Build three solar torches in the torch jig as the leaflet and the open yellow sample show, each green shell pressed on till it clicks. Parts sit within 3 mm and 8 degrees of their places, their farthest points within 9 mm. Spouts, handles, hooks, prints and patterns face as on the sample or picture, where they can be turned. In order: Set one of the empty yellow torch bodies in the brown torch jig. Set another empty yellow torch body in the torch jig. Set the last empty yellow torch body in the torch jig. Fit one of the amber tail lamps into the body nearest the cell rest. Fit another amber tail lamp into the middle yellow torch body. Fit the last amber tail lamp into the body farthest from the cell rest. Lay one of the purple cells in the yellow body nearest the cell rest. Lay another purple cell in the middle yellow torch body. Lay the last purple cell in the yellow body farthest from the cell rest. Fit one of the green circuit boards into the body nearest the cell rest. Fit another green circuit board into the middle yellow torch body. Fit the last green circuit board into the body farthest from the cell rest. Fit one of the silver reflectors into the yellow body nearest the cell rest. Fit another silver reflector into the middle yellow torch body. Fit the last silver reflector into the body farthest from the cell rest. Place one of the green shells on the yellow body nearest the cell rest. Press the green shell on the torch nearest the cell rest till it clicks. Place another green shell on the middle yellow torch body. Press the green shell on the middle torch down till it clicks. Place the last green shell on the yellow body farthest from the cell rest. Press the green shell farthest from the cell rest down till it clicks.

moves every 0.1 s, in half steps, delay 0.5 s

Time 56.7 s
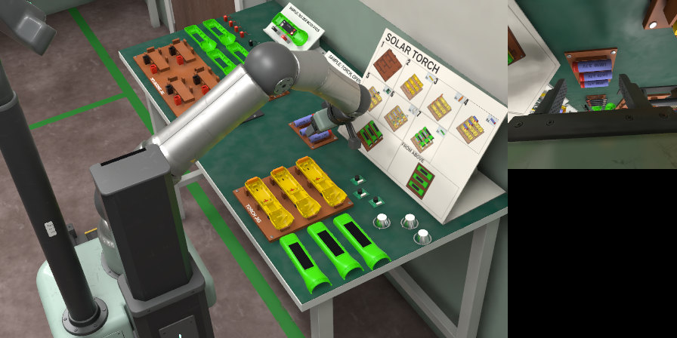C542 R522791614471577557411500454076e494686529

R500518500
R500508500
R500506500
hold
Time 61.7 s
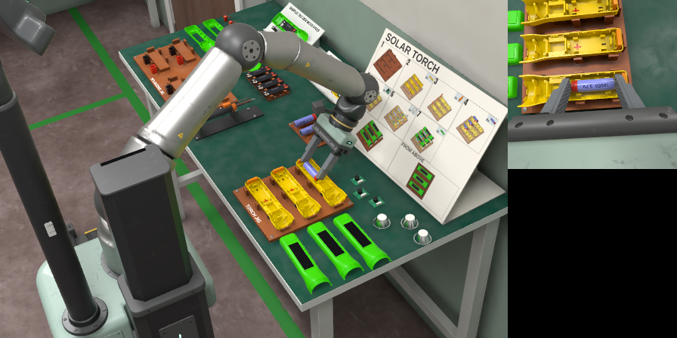C542 R513792575444578472455500589064e478694562

R500498500
R501496501
hold
hold
R500498500
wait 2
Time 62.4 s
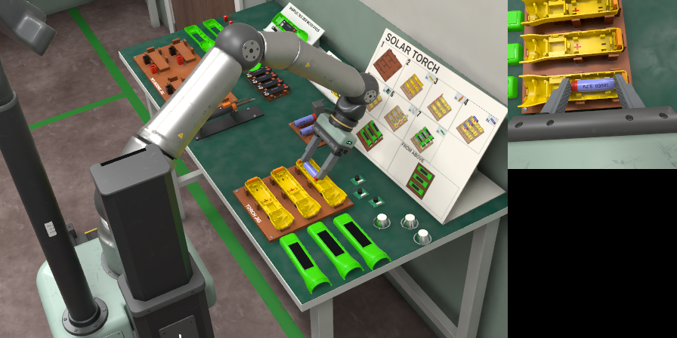C542 R513792575445578472455500589063e478694562

R500502500
R500504500500500500510
R500502500500500500503
hold
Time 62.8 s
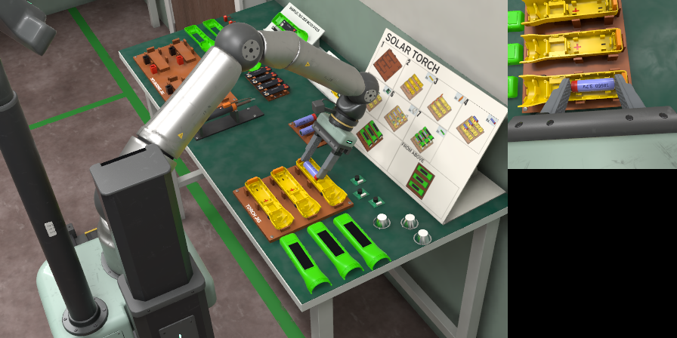C542 R513792575445578472455500589063e478693561

hold
hold
hold
hold
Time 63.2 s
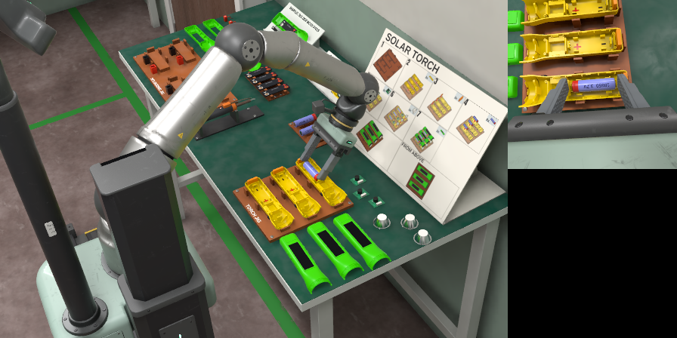C542 R513792575445579472455500589072e478693561

hold
hold
hold
hold
